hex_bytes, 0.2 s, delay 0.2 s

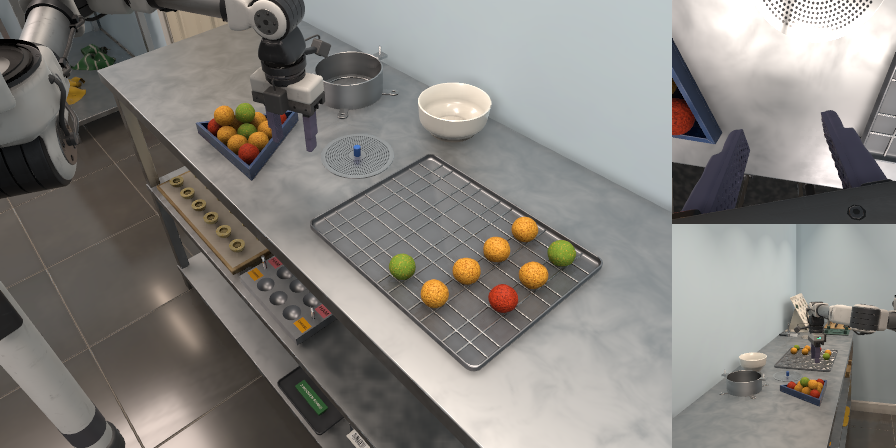R -105 553 794, 0 100 1, 88 1 -47, 57. Base. Camera 1495, -4 69 72, 100 6 0

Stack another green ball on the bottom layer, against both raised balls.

6BF9F981E7F77F76B97BC800800800
